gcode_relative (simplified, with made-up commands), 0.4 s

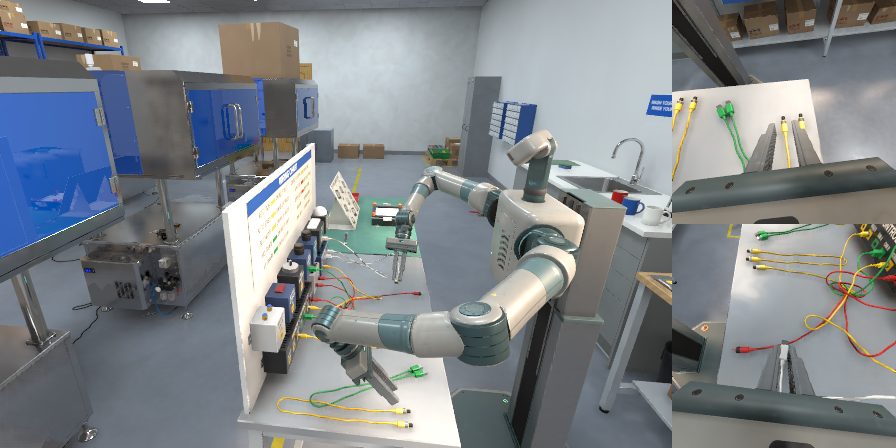R 451 -181 880, 10 60 -80, 98 -18 -1, 15. L 486 446 889, -62 -4 -79, -7 100 0, 30. Base. Camera 541 1183 1623, 11 -93 -35, -99 -12 0

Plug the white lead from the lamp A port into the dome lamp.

T1 G91 G1 X58.7 Y-53.7 Z59.0 A-5.5 B1.9 C-19.3 S0.0
